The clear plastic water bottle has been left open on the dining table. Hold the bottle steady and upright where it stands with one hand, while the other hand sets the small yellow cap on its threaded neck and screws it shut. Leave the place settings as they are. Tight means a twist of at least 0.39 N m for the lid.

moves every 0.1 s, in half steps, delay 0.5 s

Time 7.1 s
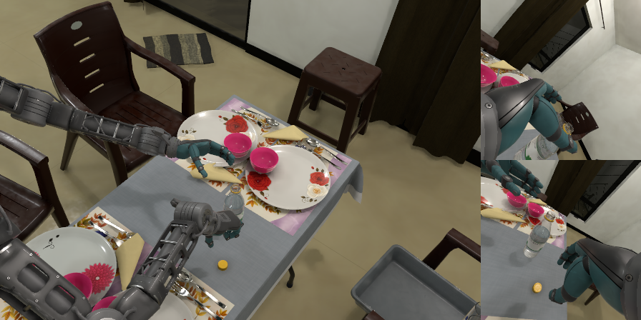C546 R509778436500600500579500561054t515512624i524581626m506581625r490540566e452718338 L503761489567512427426500433090t515506624i521401625m504401625r488400622e366738515

R500540500e500542500 L500540500e500542500
R500542500e500542500 L500544500e500542500
R500544500e500542500 L500544500e500542500
R500540500e502540501 L500540500e499542502
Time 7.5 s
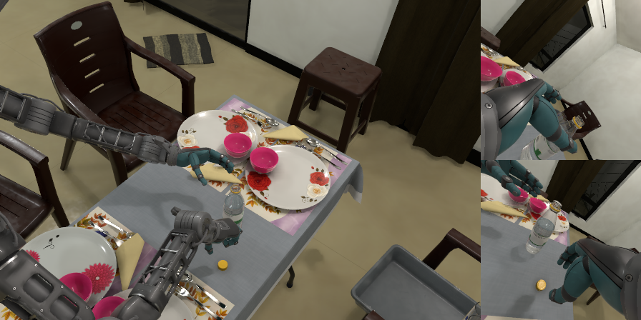C546 R509786436500600500579500561054t515512624i524581626m506581625r490540566e452727338 L503770489567512427426500433090t515506624i521401625m504401625r488400622e366747515

R500530500e503538499 L500530500e498540506
R500518500e503526499 L500518500e498528506
hold
hold
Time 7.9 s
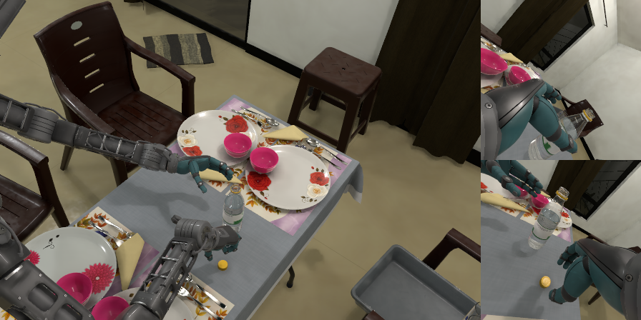C546 R509795436500600500579500561054t515512624i524581626m506581625r490540566e452736338 L503779489567512427426500433090t515506624i521401625m504401625r488400622e366756515

hold
hold
hold
R503508503 L510508491
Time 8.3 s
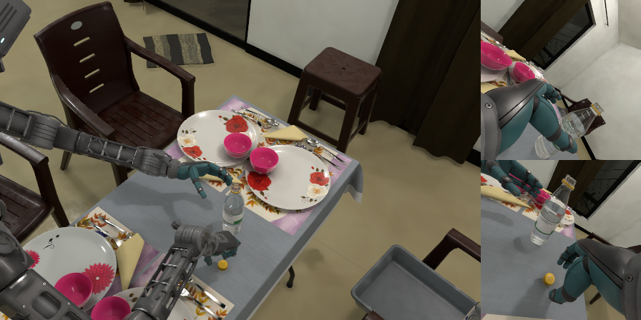C546 R509801436500600500579500561054t515512624i524581626m506581625r490540566e453743338 L503785489567512427426500433090t515506624i521401625m504401625r488400622e366764516

R507514505 L520516482
R509522505 L533520470
R510526506 L538522463499498502500
R509532505 L542518456
R507532505 L541514456
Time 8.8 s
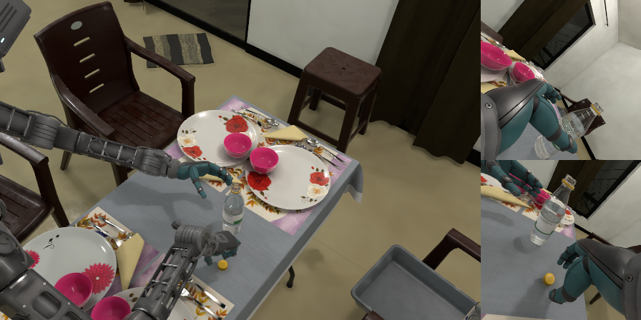C546 R509801436500600500579500561054t515512624i524581626m506581625r490540566e453743338 L503785489567512427426500433090t515506624i521401625m504401625r488400622e366764516

R505532504 L543508454500500500500
R503530503 L541508456
R501526503 L534506462
R500518500 L523506473e532478473
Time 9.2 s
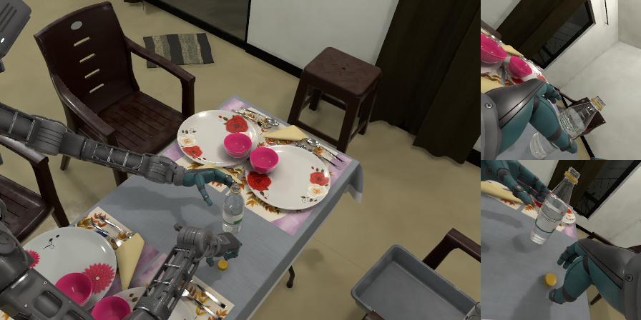C546 R511805437500600500579500561054t515512624i524581626m506581625r490540566e453745340 L509788484567512427426500433090t515506624i521401625m504401625r488400622e372763509

R500510500 L511502487
hold
hold
hold
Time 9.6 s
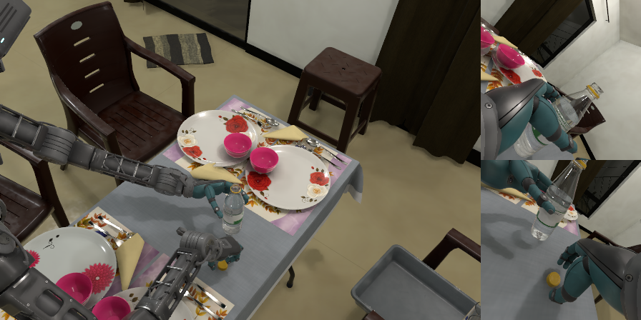C546 R512811438500600500579500561054t515512624i524581626m506581625r490540566e452748343 L518791475567512427426500433090t515506624i521401625m504401625r488400622e383760498

R500500500 Lt500495500i500505500m500505500r500505500
R500504500
R499508502 Lt500496500i500505500m500505500r500505500
R500510500 Lt500496500i500505500m500505500r500505500
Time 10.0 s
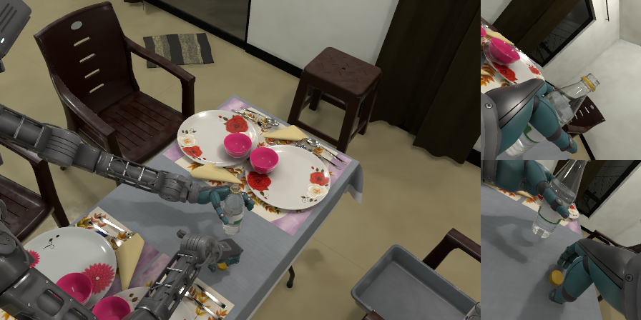C546 R512814438500600500579500561054t515512624i524581626m506581625r490540566e452749343 L521791471567512427426500432090t515506624i521401625m504401625r488400622e387757494

R500510500 Lt500496500i500505500m500505500r500505500
R500510500 Lt500496500i500505500m500505500r500505500
R499510502 Lt500496500i500505500m500505500r500505500
R500500500 Lt500496500i500505500m500505500r500505500
Lt500496500i500505500m500505500r500505500
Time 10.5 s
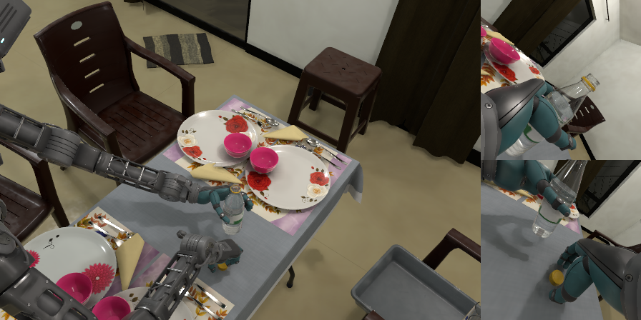C546 R512815438500600500579500561054t515512624i524581626m506581625r490540566e452749344 L521791471567512427426499432080t515501625i521406625m504405625r488405622e387757494

R498500499m500502500 Lt500496500i500505500m500505500r500505500
Rm500501500 Lt500496500i500505500m500505500r500505500
Lt500496500i500505500m500505500r500505500
Lt500496500i500505500m500505500r500505500
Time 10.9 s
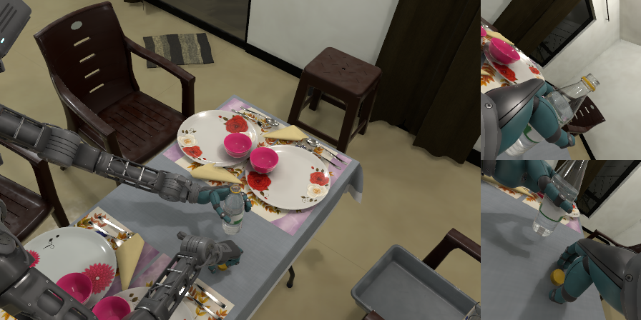C546 R512816438500600500579500561054t515512624i524581625m506580625r490540566e451749344 L521791471567512427426499432068t515496625i521413625m504412625r488412622e387757494

Rm501501500 Lt500496500i500505500m500505500r500505500
Lt500496500i500505500m500505500r500505500
Lt500496500i500505500m500505500r500499500
Lt499500500i500505500m500505500
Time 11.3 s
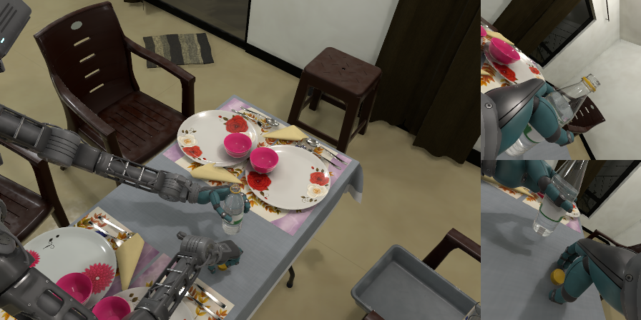C546 R512816438500600500579500561055t515512624i524581626m506581625r490540566e451749344 L521791471567512427426499432057t515491625i521419625m504418625r488418622e387757494

Rm499500500 Lt500501500i500499500m500505500
Li500499500m500505500
Rt500505500i500495500m500495500 Lm500505500
R499498502 Lt500493499i500505499m500501499r500501500
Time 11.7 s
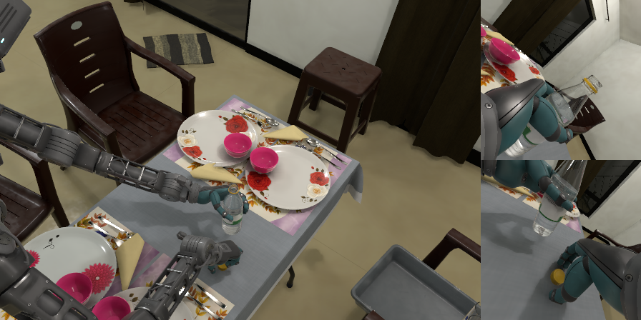C546 R512816438500600500579500561055t515512624i524582626m507582625r490540566e451749344 L521791471567512427426500432046t515486625i521425625m504425625r488424622e387757494

Rt500505500i500495500m500495500 Lt501485498i500509498m500502498r500502500
Rt500504500i500494500m500495500 Lt501478497i500511498m500505498r500503500
R498500499t500504500i500494500m500495500 Lt501482497i500510498m500506498r500503499
Rt500504500i500494500m500495500 Lt500484497i500512498m500509497r500503499
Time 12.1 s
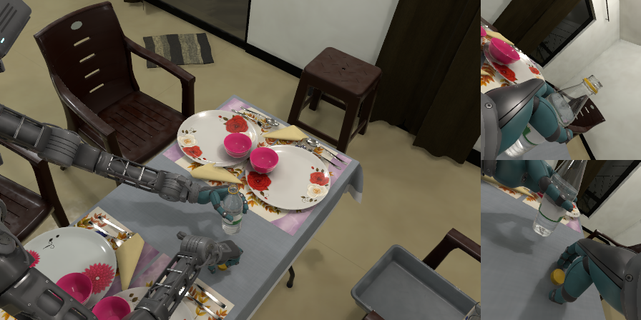C546 R512816438500600500579500561055t515512624i524582626m506582625r490540566e451749344 L521791471567512427426499432044t515487625i521426625m504430626r488422622e387757494

Rt500504500i500494500m500495500 Lr500503499
Rt500504500i500494500m500495500 Lr500503500
Rt500505500i500494500m500495500
Rt500505500i500494500m500495500
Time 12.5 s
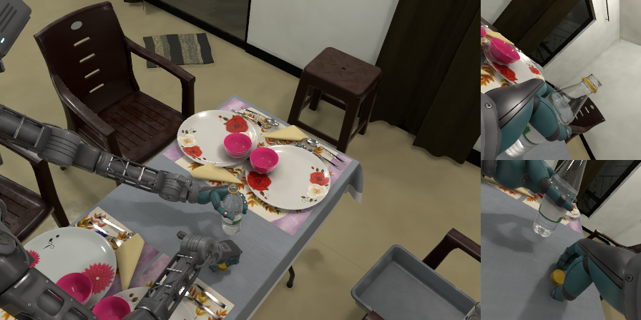C546 R512816438500600500579500561043t515518625i524575626m506576625r490540566e451749344 L521791471567512427426499432035t516480624i521429624m504431625r488423622e387757494

Rt500501500i500499500m500495500 Lt501478495i499513497m500509497r500504499
R500500500t500506499i499496499m500498499 L500504500t501473493i499516496m500510496r500505499
Rt501515496i499493497m500496497r500500498 L500506500m500511496
Rt501518495i499492497m500494497r500500497 Li499516496
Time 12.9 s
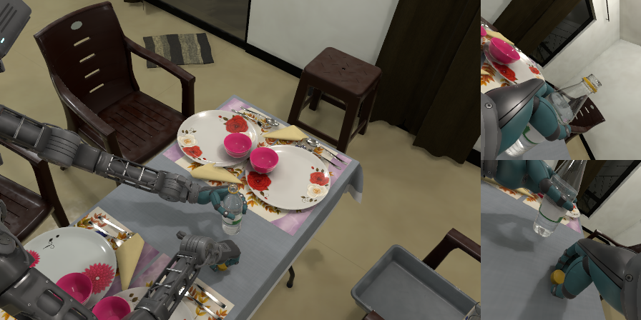C546 R512816438500600500579500561030t515522625i524567626m506569625r490540566e451749344 L521791471567512427426499432032t516479623i521431624m504432625r488425621e387757494

Rt502515496i499493498m500494498r500500497
Ri498492498r500500497
Rt502513497r500500497
R498492499500498500500r500500497 L496506500
